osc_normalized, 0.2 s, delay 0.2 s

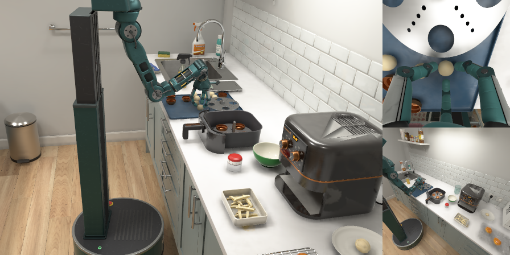R 455 177 43, 0 0 -100, -32 -95 0, 39, tips 0 -28 152, 24 14 152, -24 14 152. Base. Camera 255 -1823 878, 7 90 -44, 100 -5 5

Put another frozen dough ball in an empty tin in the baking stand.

[0.000, 0.000, -0.004, 0.000, 0.000, 0.000, 0.47, 0.000, 0.000, 0.000, 0.000, 0.000, 0.000, 0.000, 0.000, 0.000, 0.000, 0.000, 0.000]
